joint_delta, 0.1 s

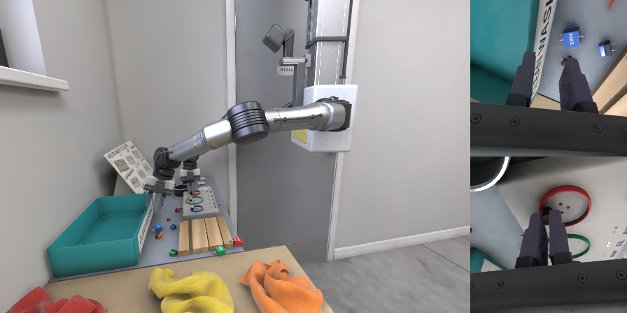R joints 73 4 -93 54 87 -70 -53, 619 25 902, -2 17 -98, -98 -20 -1, 7. L joints 90 34 -116 68 83 -53 -36, 696 297 961, 33 8 -94, -92 -20 -34, 30. Torso joints 402. Base. Camera 412 1014 1292, -1 -98 -22, -100 1 -1

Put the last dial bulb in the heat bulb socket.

R485501495500496508501493 L502503499508498499505500 T499 B500500500
